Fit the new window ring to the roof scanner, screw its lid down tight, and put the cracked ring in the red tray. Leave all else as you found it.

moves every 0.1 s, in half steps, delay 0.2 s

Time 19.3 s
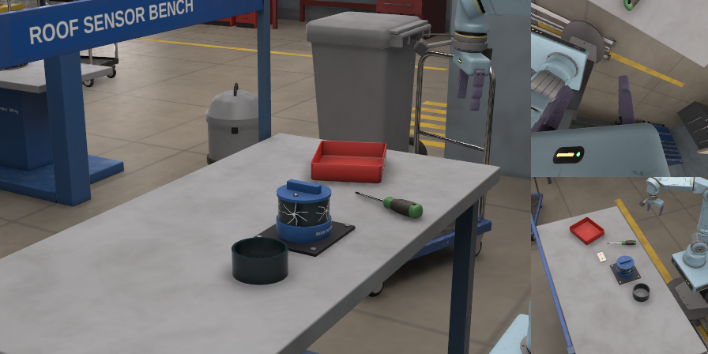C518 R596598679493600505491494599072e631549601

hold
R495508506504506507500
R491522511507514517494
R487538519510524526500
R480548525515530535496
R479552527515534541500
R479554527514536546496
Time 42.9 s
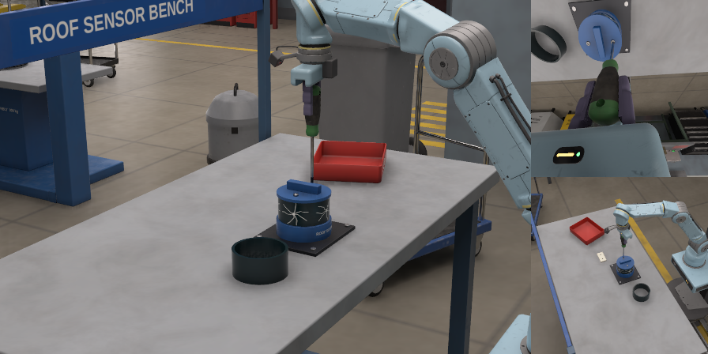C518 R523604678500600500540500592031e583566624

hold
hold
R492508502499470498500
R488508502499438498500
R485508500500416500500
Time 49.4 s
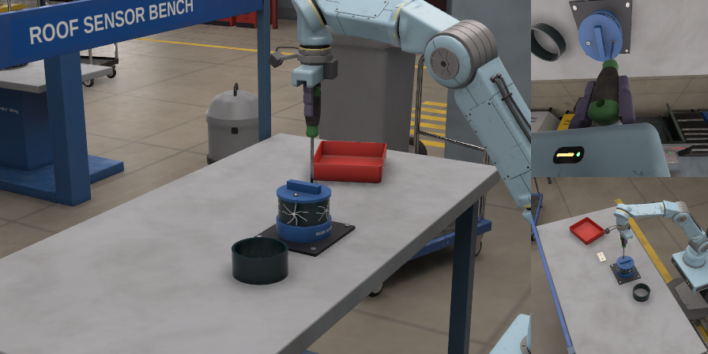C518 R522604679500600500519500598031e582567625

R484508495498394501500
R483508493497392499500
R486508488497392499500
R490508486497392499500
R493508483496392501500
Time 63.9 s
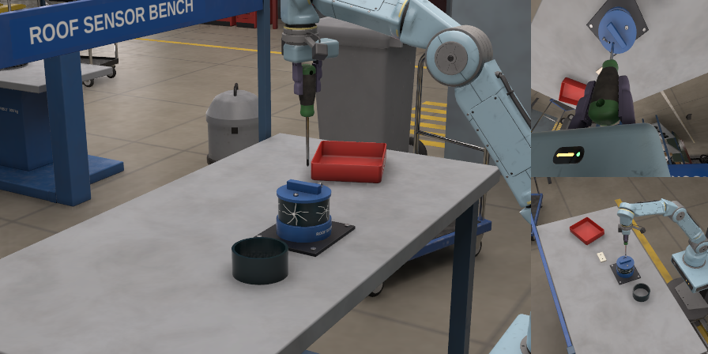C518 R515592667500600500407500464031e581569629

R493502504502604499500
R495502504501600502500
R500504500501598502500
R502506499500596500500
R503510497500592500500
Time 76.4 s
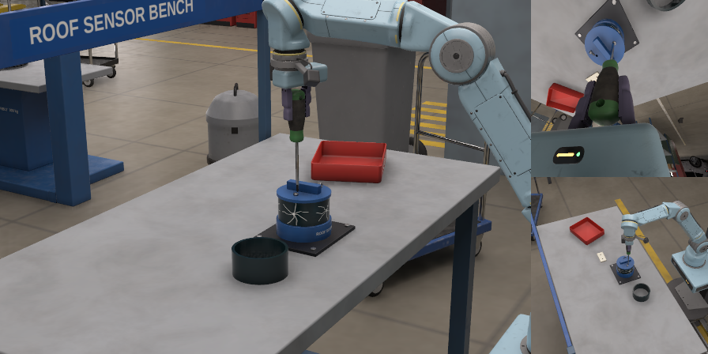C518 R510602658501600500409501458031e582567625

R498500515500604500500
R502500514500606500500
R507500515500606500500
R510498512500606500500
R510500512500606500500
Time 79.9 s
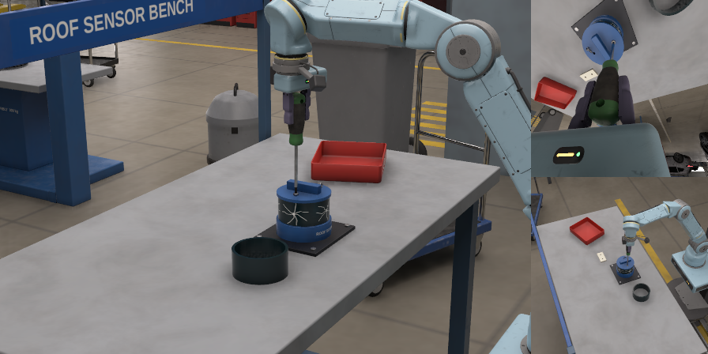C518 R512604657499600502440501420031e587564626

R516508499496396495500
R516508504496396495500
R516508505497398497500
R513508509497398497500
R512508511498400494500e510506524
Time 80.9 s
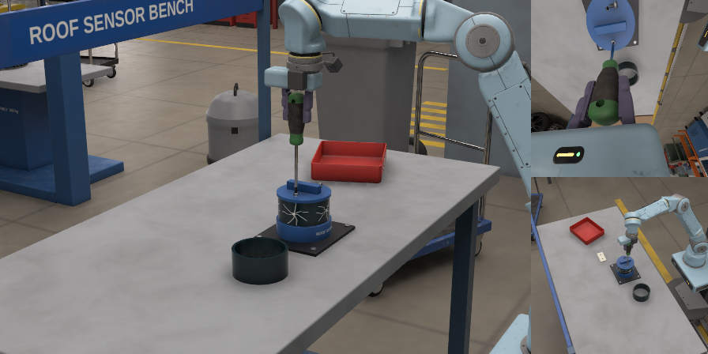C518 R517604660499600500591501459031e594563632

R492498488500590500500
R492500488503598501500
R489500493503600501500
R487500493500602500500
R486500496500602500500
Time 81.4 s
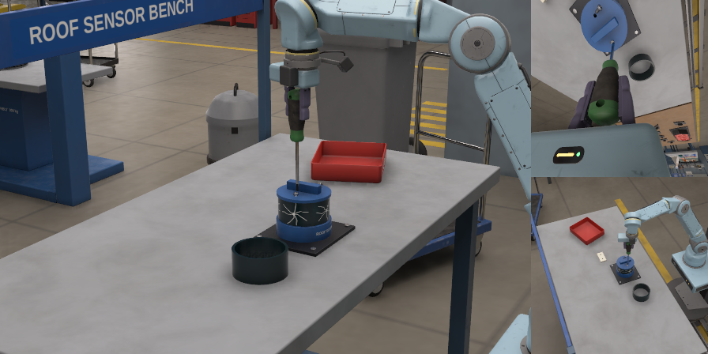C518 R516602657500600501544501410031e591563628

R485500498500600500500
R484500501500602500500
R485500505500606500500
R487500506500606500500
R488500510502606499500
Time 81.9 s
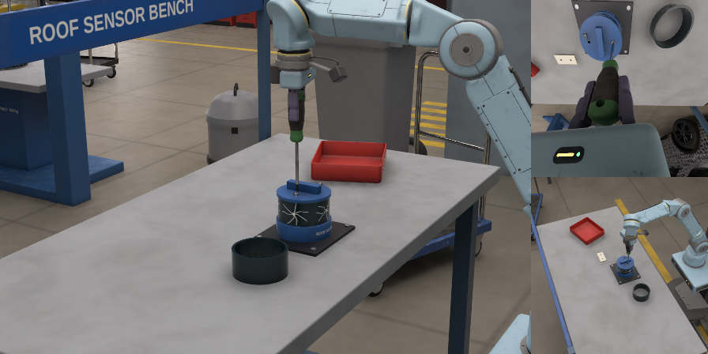C518 R512602657500600500450500414031e585565626

R491500513502606499500e484510503
R493500513500606500500
R496500516500606500500
R498500515500606500500
R502500514501604502500
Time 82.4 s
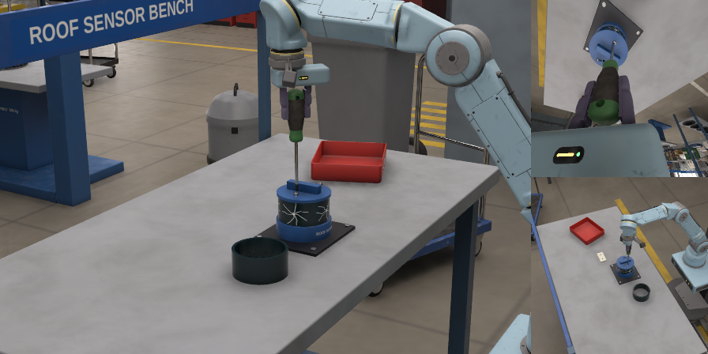C518 R509602660500600500400500497031e581568625

R507498515501606502500
R508498512500606500500
R510500512500606500500
R513500509502604499500
R514498506500602500500
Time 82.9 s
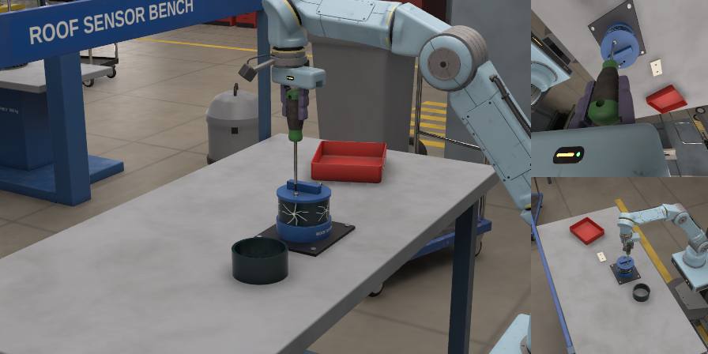C518 R510602664500600499445500583031e579568623

R514500504500596500500
R513500502500588500500
R510500499501568502500
R506504500501536502500
R502506499500510500500
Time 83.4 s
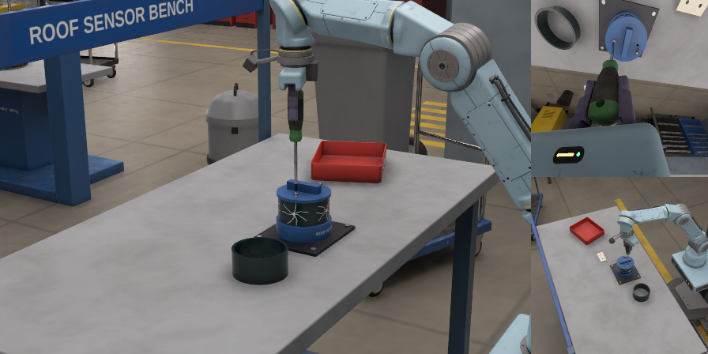C518 R514602665500600499531501595031e580566619

R500512500
R500516500
R499510498500500500500
hold
hold
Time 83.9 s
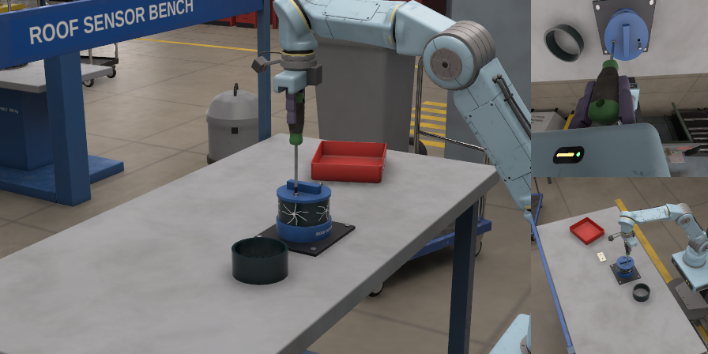C518 R515604665499600500540501592031e581565618

hold
R494508500499470498500
R490510501499438498500
R485510500499416498500
R484510496497402499500
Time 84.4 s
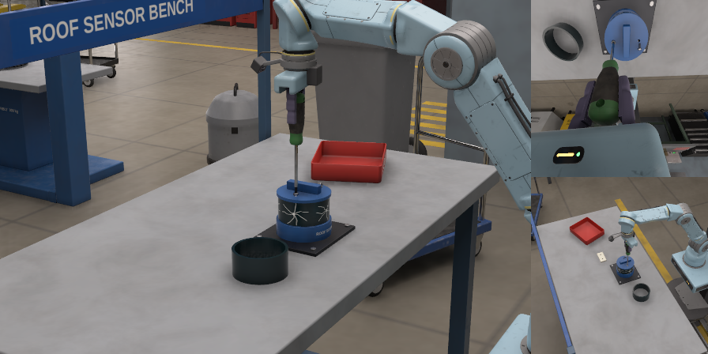C518 R514604665499600500519500598031e580566619

R483510493497394499500
R486510490497392499500
R488510487497390499500
R490510486496390499500
R493510483495394497500e507502517
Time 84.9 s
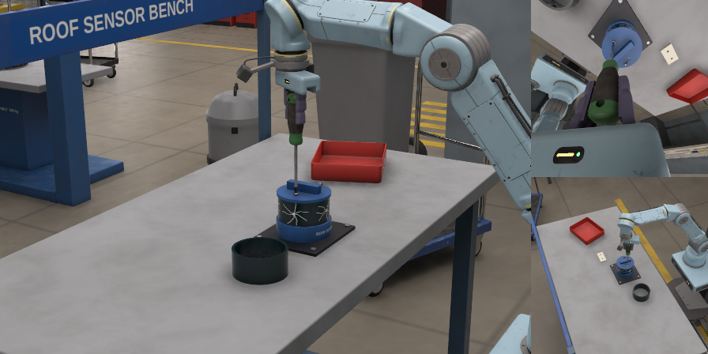C518 R511604664500600501437499578031e580567623

R497510482497394497500
R500510481496392499500
R503510482495392497500
R505510484494392495500
R508510485495392497500
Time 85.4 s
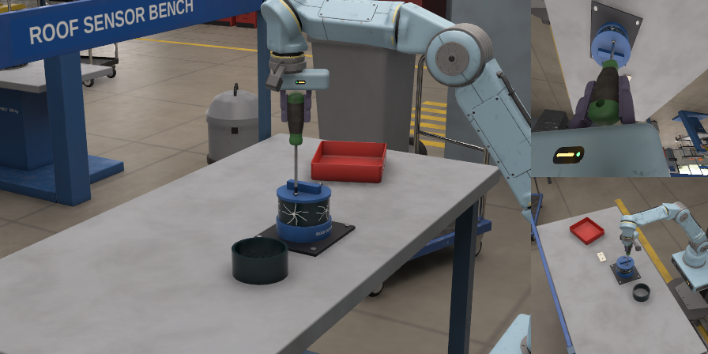C518 R510604660499600502401499487031e583566625

R513510488495392497500
R514510490496392495500
R515510493496392495500
R518508497496394495500
R517508501497398497500
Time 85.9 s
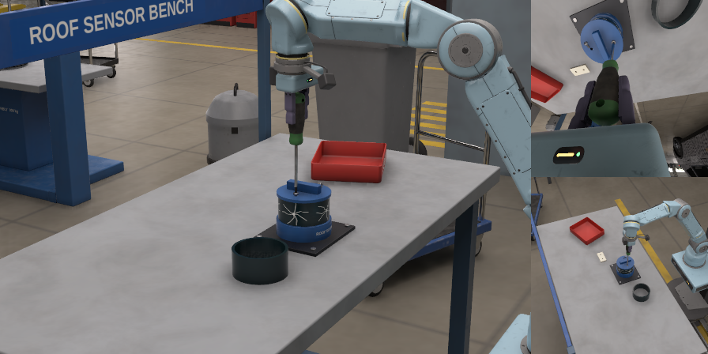C518 R512604657499600502458501409031e588564626

R516508504496398495500
R514508506498396494500
R515510508499398496500e513502523
R512510511499398496500
R509508514496402495500
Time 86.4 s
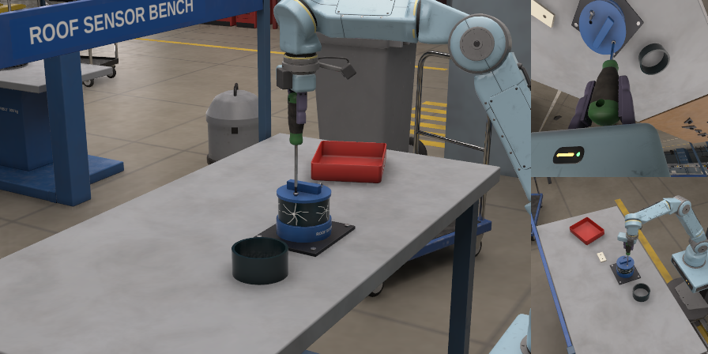C518 R516604658498600502560502420031e593563629

R505502511499428496500
R504492505499466496500
R501488497499516496500
R498492492499564498500
R494496487501590502500
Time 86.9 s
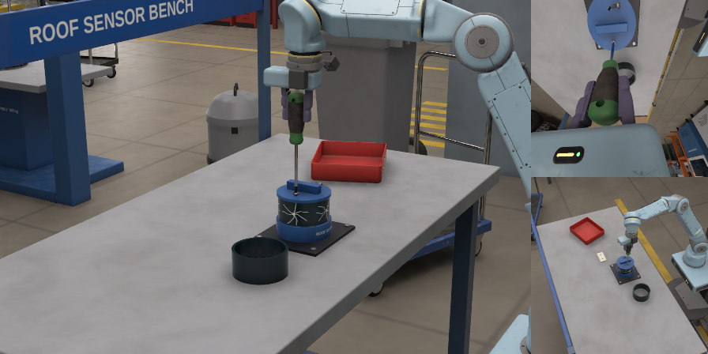C518 R518603659500600500588500453031e593564632

R490498488503598501500
R489500491502600499500
R487500493500600500500
R486500496500600500500
R485500498500602500500
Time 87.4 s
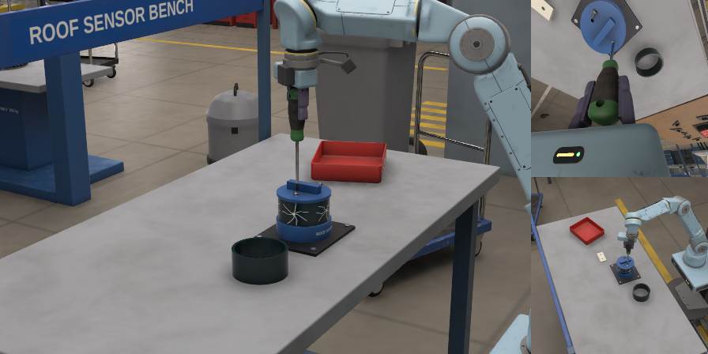C518 R515602657500600500516500401031e590564628

R484500501500604500500
R487500504500606500500
R487500506500606500500
R488500510502604499500
R491500511502606499500
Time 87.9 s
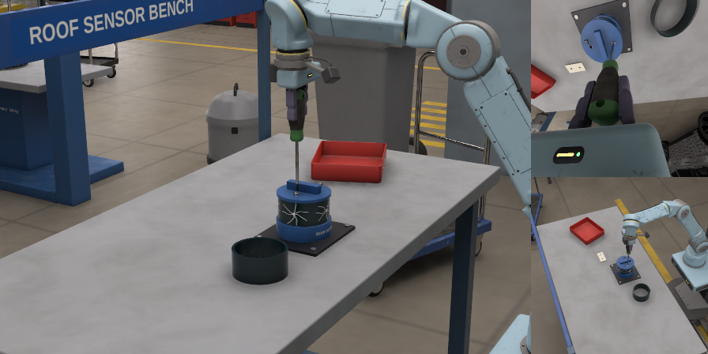C518 R511602657500600500426500433031e584566625

R491500513500606500500e486508502
R496500516500606500500e489508504
R499500517500606500500e489506499
R502500512501606502500e492504496
R505500515503606501500e496502495
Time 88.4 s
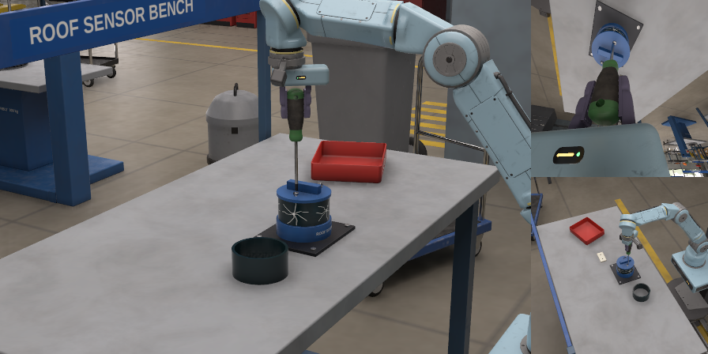C518 R509602661501600500401501517031e580568625

R509498514500606500500
R510498512500606500500
R513500509500604500500
R514500506500602500500
R514500504500598500500
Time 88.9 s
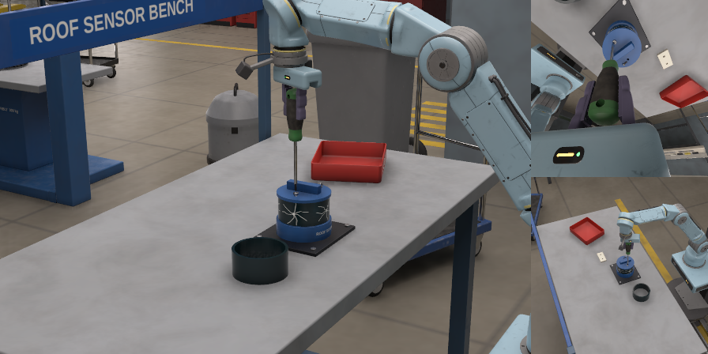C518 R512602664500600500471500596031e579568623

R513500500502584499500
R510500499503568501500
R506502500501536502500
R502506499500512500500
R500512500
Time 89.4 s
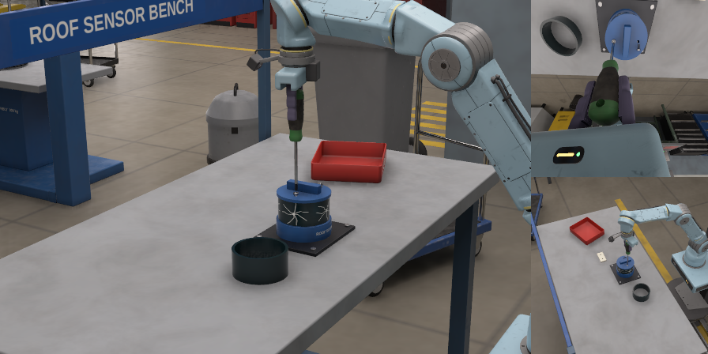C518 R514602665500600500538500592031e581566619

R500516500
hold
hold
R498510501499496498500
R494510502499470498500
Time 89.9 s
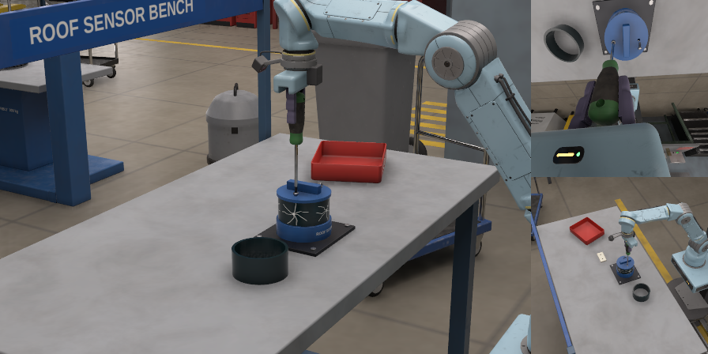C518 R515604665499600500540500592031e581566619

R490510501499442498500
R485510500499416498500
R484510496497400499500
R483510493497394499500
R484510490497392499500
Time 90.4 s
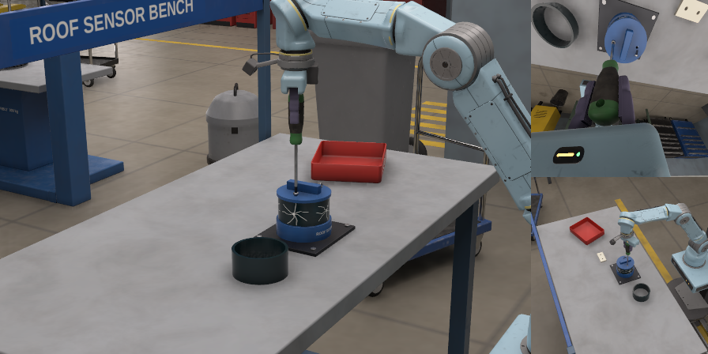C518 R512604665500600500483500598031e580567622

R488510487497392499500
R489510485497392499500
R493510483496392499500
R497510482495392497500
R499510482495392497500
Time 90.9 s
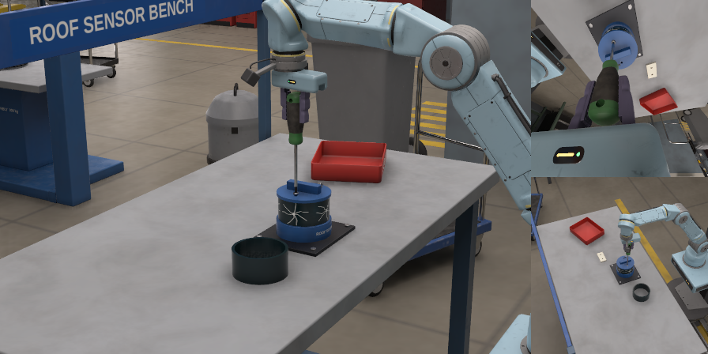C518 R510604662500600502412499547031e581567624

R503510482495392497500
R507510483495392497500
R510510484495394497500e521492514
R510510486496394495500
R514510490496392495500
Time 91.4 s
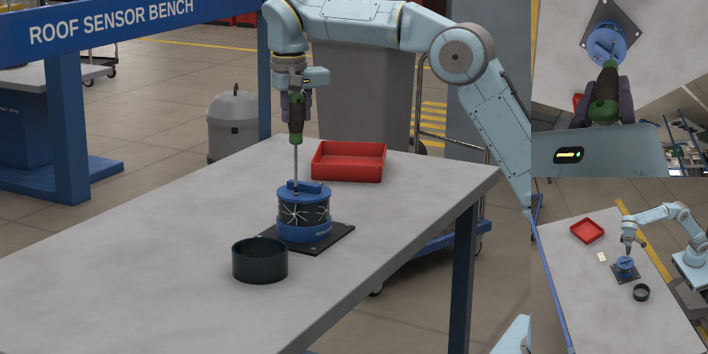C518 R510604658499600502414500450031e585565625

R517508493497392497500
R518508497496392495500
R516510499496396495500
R516510504496396495500
R514508506496396495500
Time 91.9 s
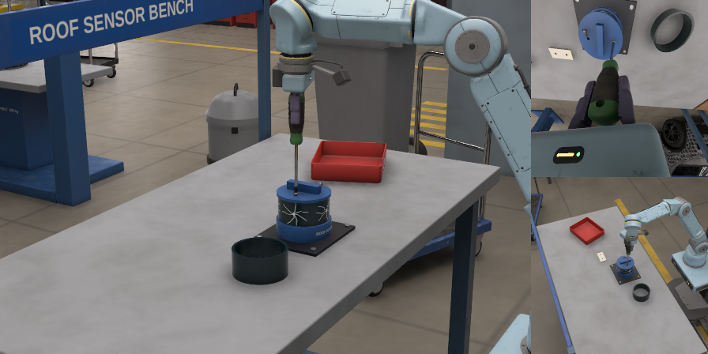C518 R514604657499600502496502400031e591563627

R513508509498398494500
R512510511499400496500
R510508512499400496500
R505502511499426496500
R504492505499468496500
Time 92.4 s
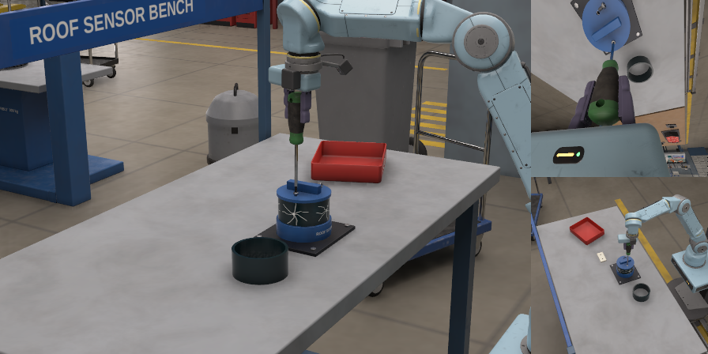C518 R517604659498600501580502440031e594563631

R501488497499518496500
R497490490499564498500
R492498488500590500500
R491500490502598499500e493502492
R489498491502600499500
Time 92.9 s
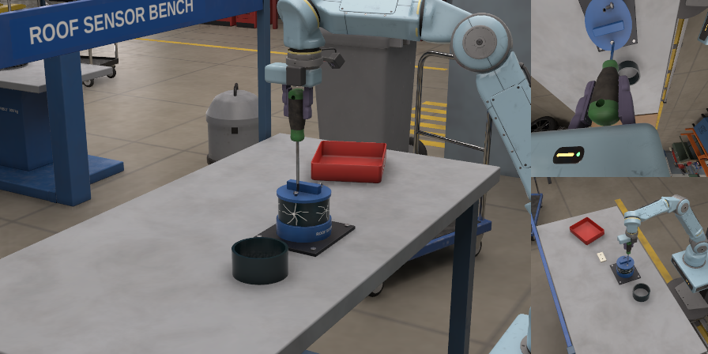C518 R517602658500600500574500433031e592563630

R487500493500600500500
R486500494501600502500
R485500498501602502500
R485500500500604500500
R487500504500606500500
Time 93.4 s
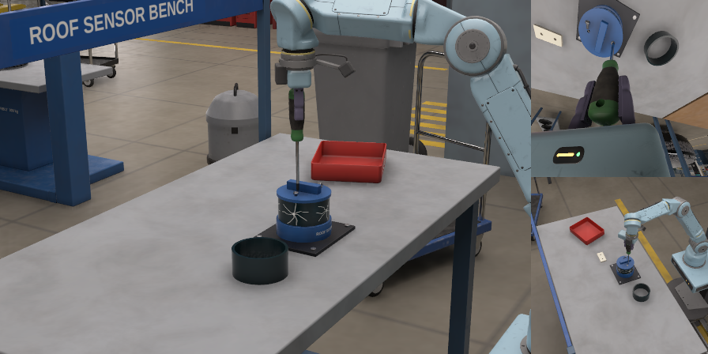C518 R514602657500600500488500401031e588564627

R487500506502606499500
R488500510500606500500
R489500512500608500500
R492500515500606500500
R496500514500606500500
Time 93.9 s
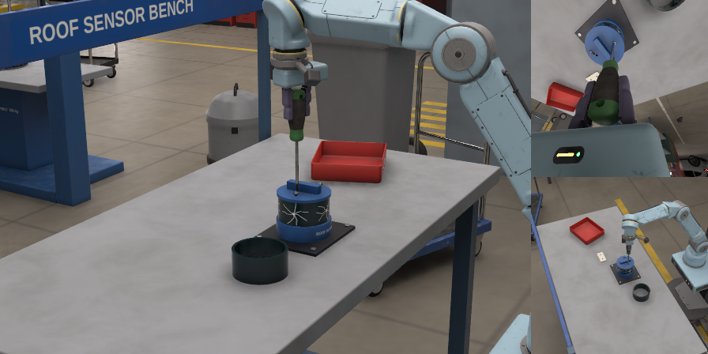C518 R510602658500600500409500458031e582567625

R500500515500604500500
R503500516500604500500
R505500515502604499500
R508500512502606499500
R510498512501606502500e505496496
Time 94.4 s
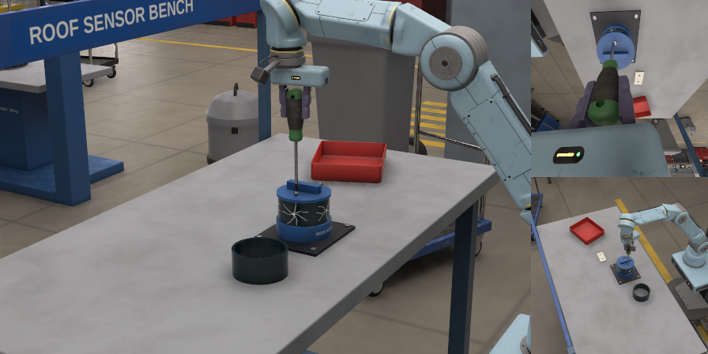C518 R510602662500600499416501554031e579568624

R512498511501604502500
R515500508500602500500
R513500502500600500500
R513500500500588500500
R510500499500566500500
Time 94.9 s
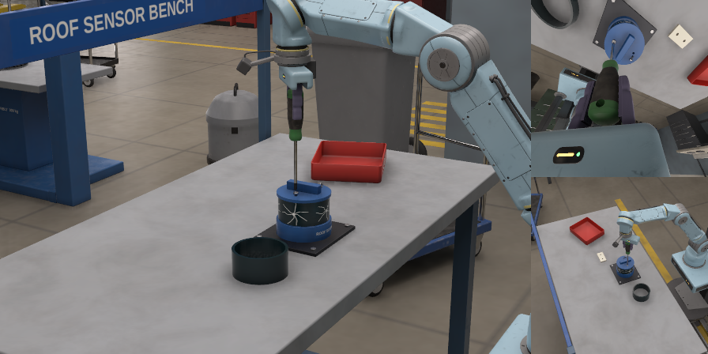C518 R513602665500600500500500600031e580567621

R506502500502536499500
R502506499
R500512500500502500500
R500514500
R500510500
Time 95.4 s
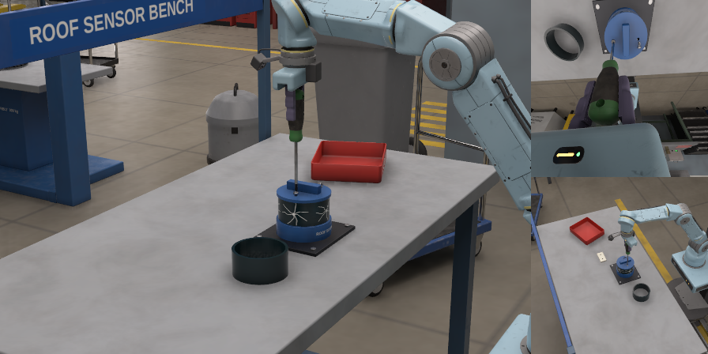C518 R514603665500600500540500592031e580566619

hold
hold
R494508500500470500500
R490508501500438500500
R485508500497414499500
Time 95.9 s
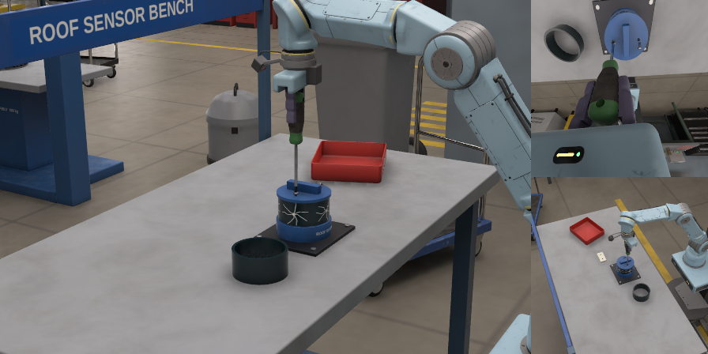C518 R515604665499600500538500593031e581566619

R484508496497400499500
R485508492497396499500
R486508490497392499500
R488510487497392499500
R491508484497392499500
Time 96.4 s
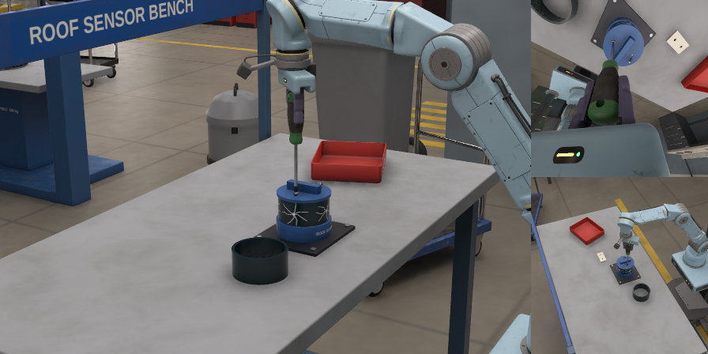C518 R511604664500600501445499583031e580567623

R493510483497390499500
R495510483495394497500
R499510484495392497500
R503508482495394497500
R507508483497394497500e517494514
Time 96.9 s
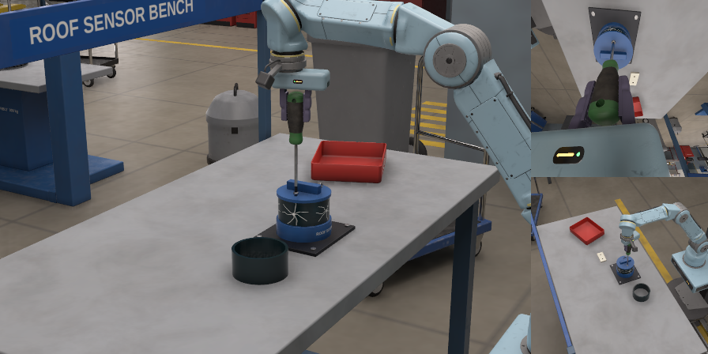C518 R509604661500600501400500508031e582567624

R510508484497392497500
R513508488495392497500
R514508490496392495500
R515508493496392495500
R518508497497394497500
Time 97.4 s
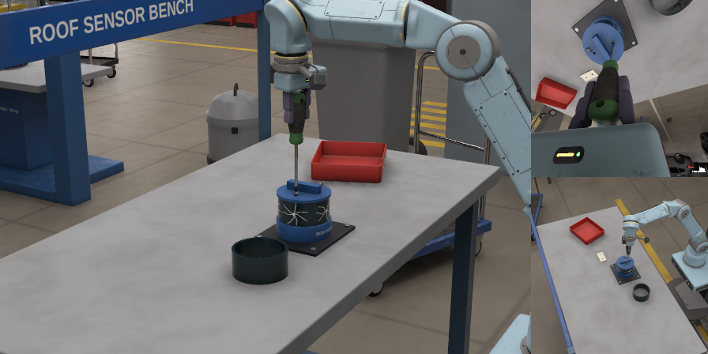C518 R512604657499600502440501420031e587564626

R517508501497398497500
R515506502496412495500
R509504501496452495500
R504500499
R501496497499498496500
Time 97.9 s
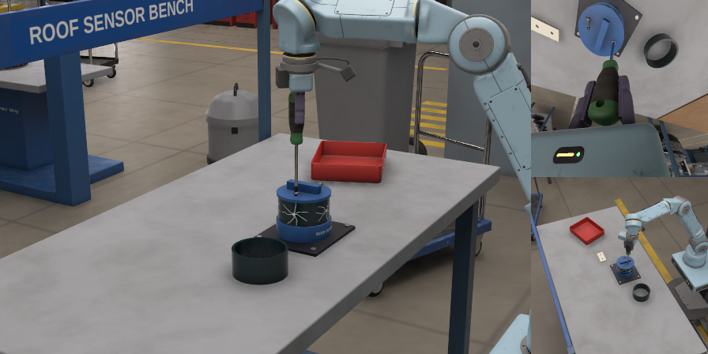C518 R515604657498600501526501403031e592563628

R503494497
R504496499
hold
R502500499
hold
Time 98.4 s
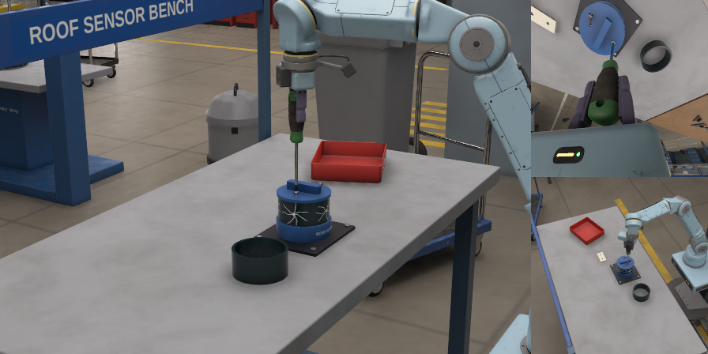C518 R515603657500600501526501404031e591563628

R500498500
R500492500
R500490500
hold
hold
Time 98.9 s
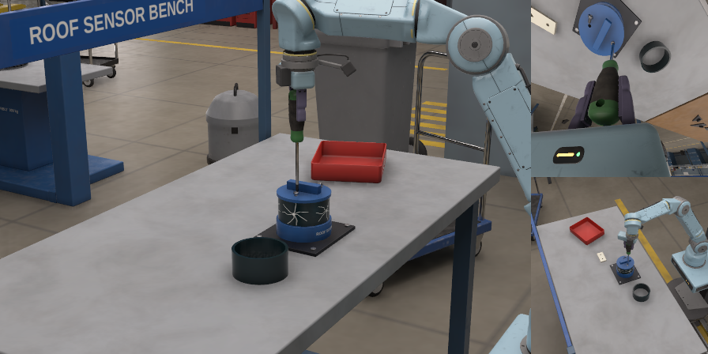C518 R515602657500600500526500404031e591563628

hold
R506476505501512502500
R509454510501526504500
R519466521503552510500
R527490532504578513500
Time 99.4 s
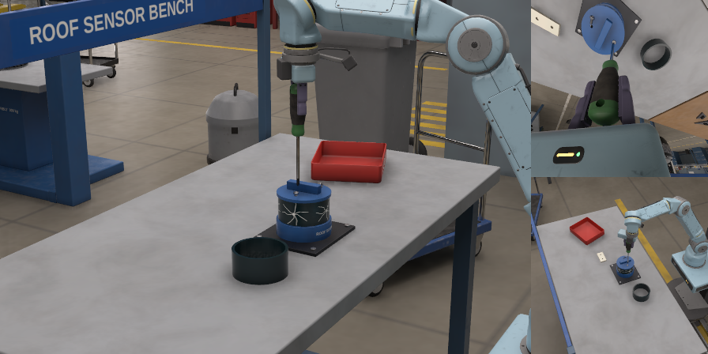C518 R517596658499600501517501401031e591563628

R534500542501592518500
R535500546500596521500
R536502548496598522500
R536502549493598523500
R539506551491596526500
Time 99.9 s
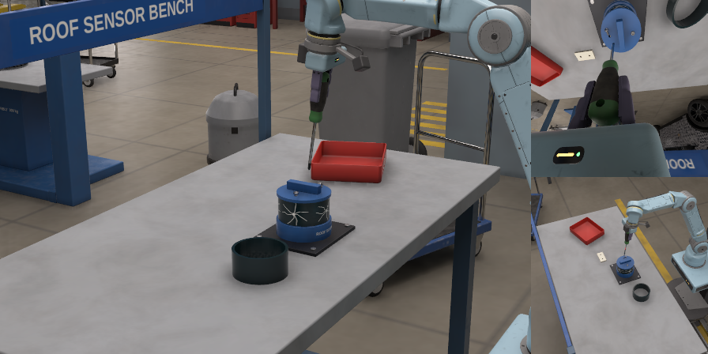C518 R525596669485599508438497422031e602557623

R543508552490594528500
R548512548487590531500
R550518547484588536500
R554524546483584539500
R555530544481578539500
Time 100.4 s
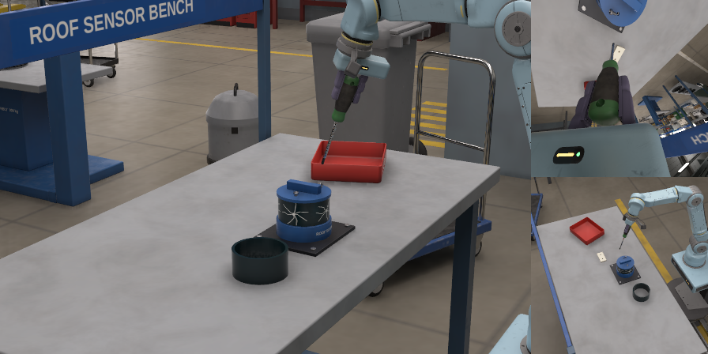C518 R539600684465592518407463507031e613553618

R559538542478576543500
R560542540476574545500
R560546538473572548500
R558550539469572549500
R554550538466574546500
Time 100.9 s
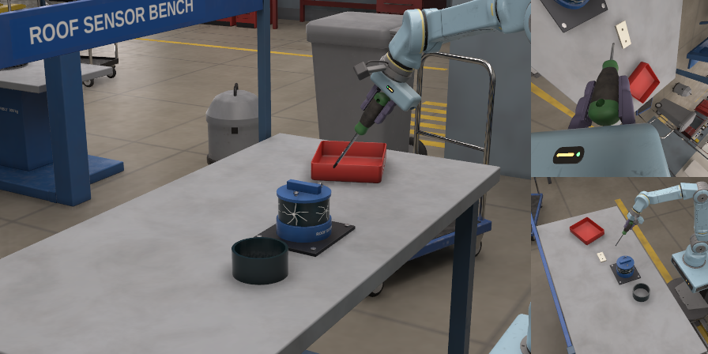C518 R553610694447579529451443566031e622551612

R549552537464576545500
R540552534464576540500
R532552530466578538500
R522544523471570534500
R515536516477558528500e500504515
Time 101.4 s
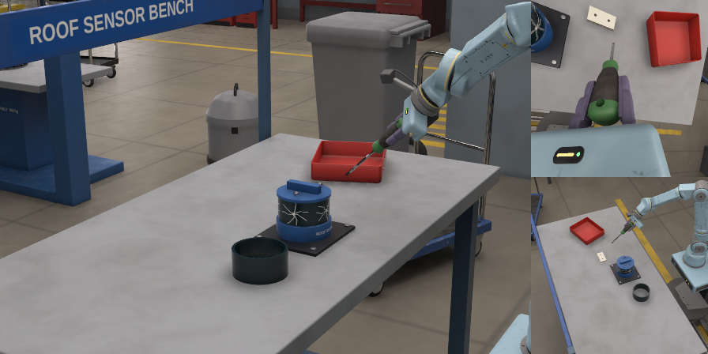C518 R566624704444568546532467589031e623551615

R512532513480552525500
R512526511486542521500
R506520506491530518500
R504518507492526515500e483502505
R504520505492524515500e474502504
